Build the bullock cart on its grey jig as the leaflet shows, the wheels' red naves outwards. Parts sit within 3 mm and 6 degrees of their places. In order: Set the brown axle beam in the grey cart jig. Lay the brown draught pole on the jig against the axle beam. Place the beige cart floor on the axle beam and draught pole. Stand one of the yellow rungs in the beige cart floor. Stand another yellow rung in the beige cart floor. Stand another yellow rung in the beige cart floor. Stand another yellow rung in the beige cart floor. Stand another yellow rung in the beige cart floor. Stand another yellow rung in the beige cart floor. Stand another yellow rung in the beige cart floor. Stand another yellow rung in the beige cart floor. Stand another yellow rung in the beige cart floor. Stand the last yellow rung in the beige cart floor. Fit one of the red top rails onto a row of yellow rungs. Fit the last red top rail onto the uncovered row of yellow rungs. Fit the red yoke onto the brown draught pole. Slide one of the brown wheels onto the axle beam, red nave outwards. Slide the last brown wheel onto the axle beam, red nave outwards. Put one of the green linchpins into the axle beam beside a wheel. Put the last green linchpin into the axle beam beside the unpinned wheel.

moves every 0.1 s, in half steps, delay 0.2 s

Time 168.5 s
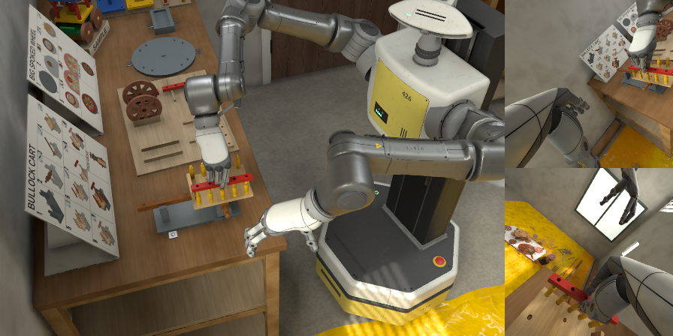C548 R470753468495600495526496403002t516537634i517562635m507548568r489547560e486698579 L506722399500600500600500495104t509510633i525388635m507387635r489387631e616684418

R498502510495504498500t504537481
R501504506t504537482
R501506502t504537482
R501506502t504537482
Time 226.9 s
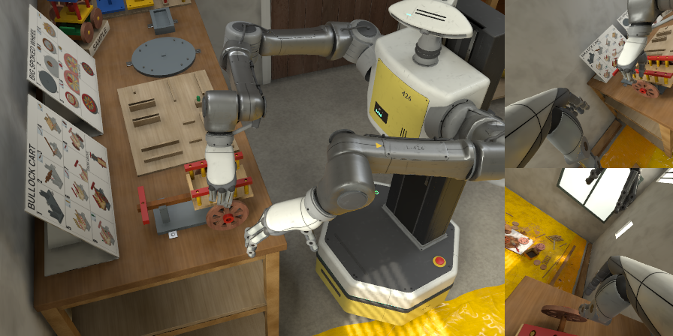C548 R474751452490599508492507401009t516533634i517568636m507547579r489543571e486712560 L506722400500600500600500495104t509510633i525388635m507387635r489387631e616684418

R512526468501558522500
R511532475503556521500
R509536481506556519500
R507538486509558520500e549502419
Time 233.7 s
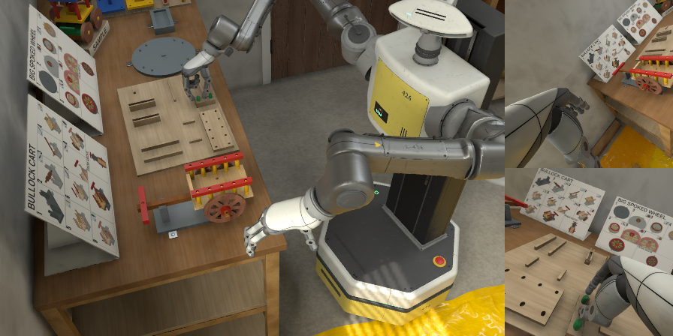C548 R444783588502596474404495474012t515531634i517570635m507547580r489543571e526712672 L506722400500600500600500495104t509510633i525388635m507387635r489387631e615684418

R503498497t501505500i500497500
hold
R501498497t501505500i500497500
Rt501504500i500496500
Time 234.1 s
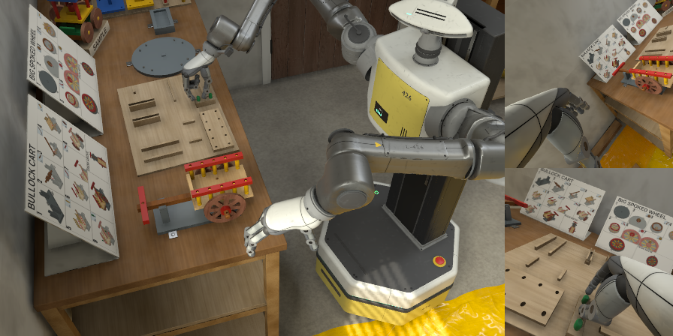C548 R444783588502596474404495474006t516535634i517568635m507547580r489543571e525712671 L506722400500600500600500495104t509510633i525388635m507387635r489387631e615684418

Rt501504500
Rt500504500i500496500
Rt501504500i501496500
Rt500501500i500499500
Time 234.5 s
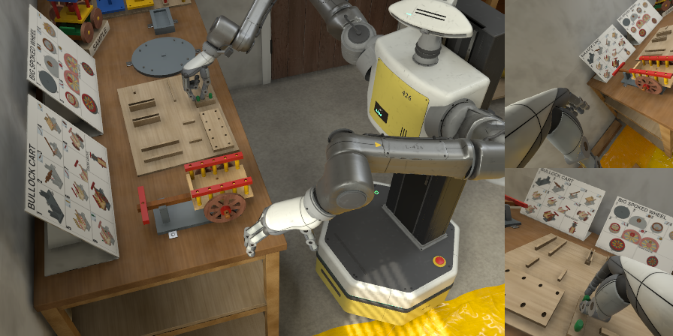C548 R444783588502596474404495474001t516538634i517565635m507547580r489543571e525712671 L506722400500600500600500495104t509510633i525388635m507387635r489387631e615684418

Rt501505498i501496498m500500499r500500499
Rt501508497i501493497m500500496r500500497
Rt501508497
Rt501508498m500500496r500500497
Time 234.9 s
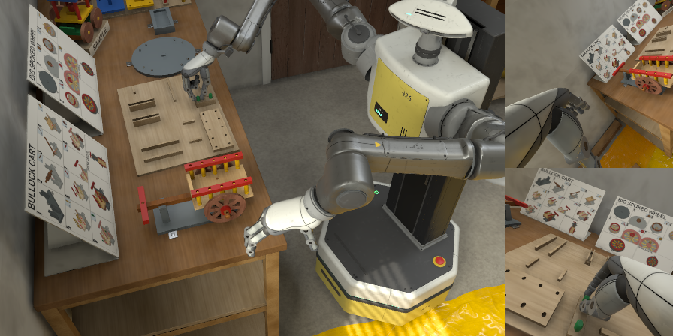C548 R444783588502596474404495474000t517539634i517564635m507547579r489543570e525712671 L506722400500600500600500495104t509510633i525388635m507387635r489387631e615684418

R503498497t501507498m500500497r500500497
Rt501507498m500500497r500500497
Rt501508498m500500497r500500497
Rt501506498i501495499m500500497r500501497
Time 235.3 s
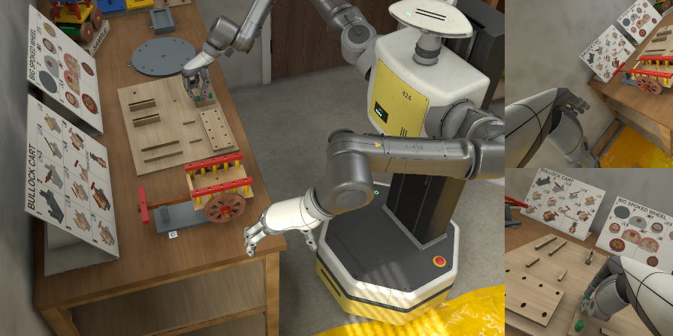C548 R444783587502596474404495474000t517540634i517563635m507547574r489544566e525712671 L506722400500600500600500495104t509510633i525388635m507387635r489387631e615684418

Rt500504499i500497500m500500497
Rm500500499r500501500
Ri500496499m500500501
hold
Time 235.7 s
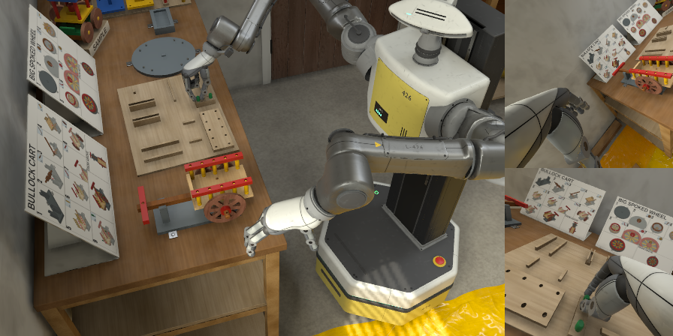C548 R444783587502596474404495474000t517539634i517564636m507547571r489544563e525712671 L506722400500600500600500495104t509510633i525388635m507387635r489387631e615684418

hold
hold
hold
R502486499
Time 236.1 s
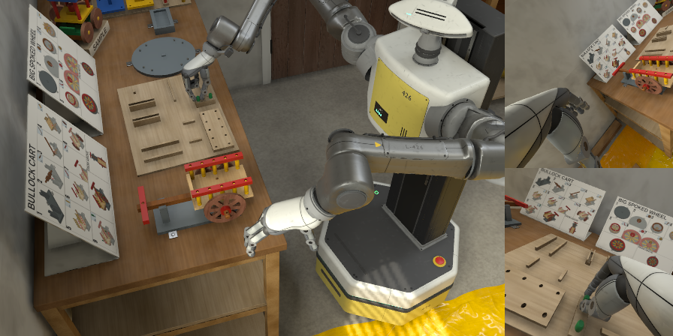C548 R444783587502596474404495474000t517539634i517564635m507547572r489545564e525712671 L506722400500600500600500495104t509510633i525388635m507387635r489387631e615684418

R502472499
R502456499
R503448497
R508444483
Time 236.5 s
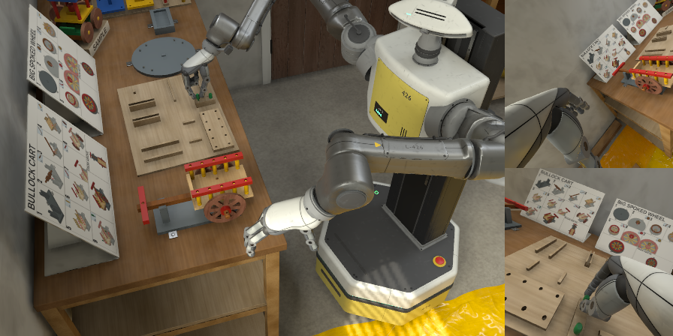C548 R444778587502596474404495474000t517539634i517564635m507547572r489545564e526711672 L506722400500600500600500495104t509510633i525388635m507387635r489387631e615684418

R510444463
R515446430
R521452401
R527458383e429498448
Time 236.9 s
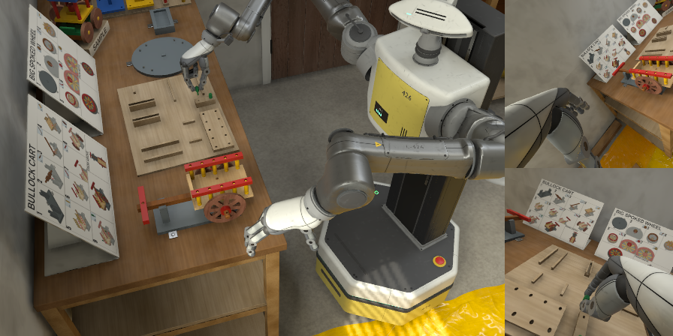C548 R445767579502596474404495474000t517539634i517564635m507547572r489545564e524710670 L506722400500600500600500495104t509510633i525388635m507387635r489387631e615684418

R528464376t501506498i501495498r500500501
R528468371i501494498r500501500
R528478371498498501500t501507498i501493498m500501499r500501499
R528482371t501507498m500501498r500501498
